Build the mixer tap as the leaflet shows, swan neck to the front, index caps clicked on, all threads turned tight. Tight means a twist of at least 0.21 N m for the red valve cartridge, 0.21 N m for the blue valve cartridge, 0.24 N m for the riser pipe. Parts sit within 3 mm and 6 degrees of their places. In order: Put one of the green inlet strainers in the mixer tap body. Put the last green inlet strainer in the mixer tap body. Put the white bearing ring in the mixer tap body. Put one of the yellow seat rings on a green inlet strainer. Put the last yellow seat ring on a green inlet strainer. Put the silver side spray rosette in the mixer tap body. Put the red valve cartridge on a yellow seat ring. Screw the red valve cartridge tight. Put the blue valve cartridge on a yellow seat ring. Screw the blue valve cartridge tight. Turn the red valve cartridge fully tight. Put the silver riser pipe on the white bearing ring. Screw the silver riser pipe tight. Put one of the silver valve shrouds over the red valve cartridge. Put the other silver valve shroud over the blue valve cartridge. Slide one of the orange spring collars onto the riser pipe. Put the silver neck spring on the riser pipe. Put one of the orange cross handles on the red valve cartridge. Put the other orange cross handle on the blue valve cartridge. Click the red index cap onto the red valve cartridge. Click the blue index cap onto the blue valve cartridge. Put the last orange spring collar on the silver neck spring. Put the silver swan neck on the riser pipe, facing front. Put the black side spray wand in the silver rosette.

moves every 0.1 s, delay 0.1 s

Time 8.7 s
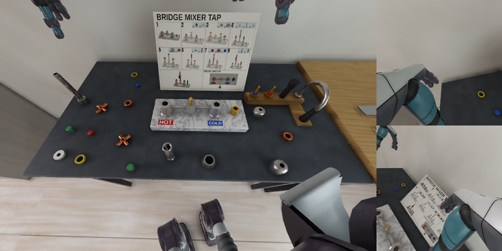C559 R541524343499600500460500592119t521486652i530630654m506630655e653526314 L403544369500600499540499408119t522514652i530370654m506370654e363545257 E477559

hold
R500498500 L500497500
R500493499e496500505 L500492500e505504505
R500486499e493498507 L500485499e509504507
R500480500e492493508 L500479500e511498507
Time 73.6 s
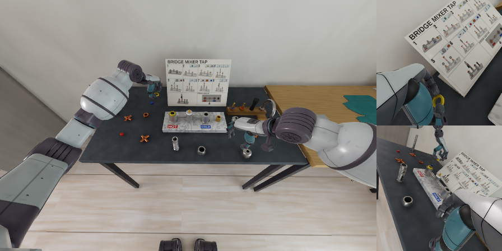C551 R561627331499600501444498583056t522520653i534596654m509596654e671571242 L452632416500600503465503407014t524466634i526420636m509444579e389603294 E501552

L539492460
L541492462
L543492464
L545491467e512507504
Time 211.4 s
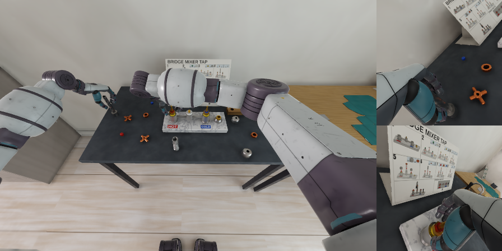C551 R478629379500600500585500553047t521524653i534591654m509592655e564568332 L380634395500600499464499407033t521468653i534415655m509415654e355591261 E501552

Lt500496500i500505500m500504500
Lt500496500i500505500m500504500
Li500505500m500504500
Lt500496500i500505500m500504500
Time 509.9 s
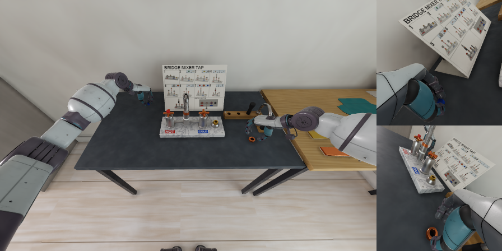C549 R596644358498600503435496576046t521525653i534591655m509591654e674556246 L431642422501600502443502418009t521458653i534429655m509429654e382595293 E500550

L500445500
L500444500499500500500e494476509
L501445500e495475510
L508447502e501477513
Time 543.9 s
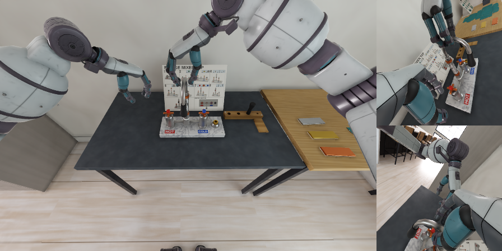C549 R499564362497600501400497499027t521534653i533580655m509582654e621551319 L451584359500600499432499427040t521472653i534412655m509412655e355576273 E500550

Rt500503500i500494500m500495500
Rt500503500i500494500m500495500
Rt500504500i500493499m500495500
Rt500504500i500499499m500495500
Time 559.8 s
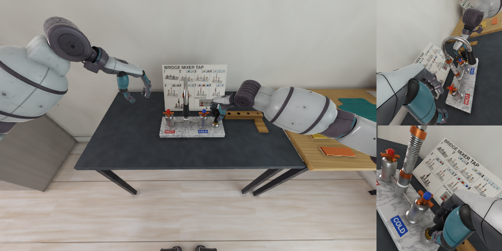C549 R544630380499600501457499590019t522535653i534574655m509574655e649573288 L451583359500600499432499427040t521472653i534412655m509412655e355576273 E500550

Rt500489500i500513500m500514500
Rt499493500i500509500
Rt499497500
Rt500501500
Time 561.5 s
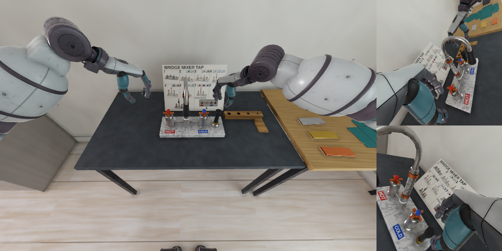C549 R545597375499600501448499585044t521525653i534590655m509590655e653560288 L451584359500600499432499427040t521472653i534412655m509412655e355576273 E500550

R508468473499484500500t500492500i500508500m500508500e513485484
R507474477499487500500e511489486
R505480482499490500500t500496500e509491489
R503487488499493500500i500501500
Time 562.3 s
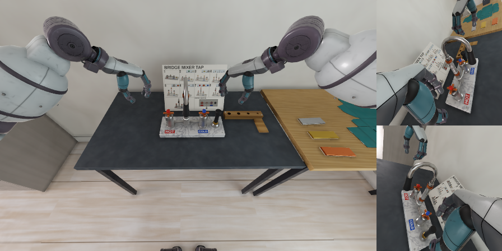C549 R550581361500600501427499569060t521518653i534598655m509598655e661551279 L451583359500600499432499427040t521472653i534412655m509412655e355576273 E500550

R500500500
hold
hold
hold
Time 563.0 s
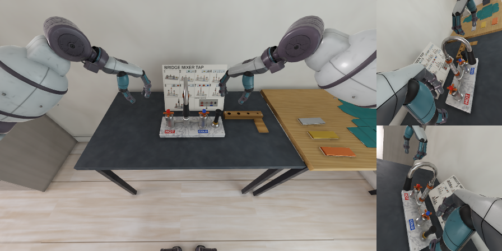C549 R550581361500600501427499569060t521518653i534598655m509598655e660551279 L451583359500600499432499427040t521472653i534412655m509412655e355576273 E500550

done
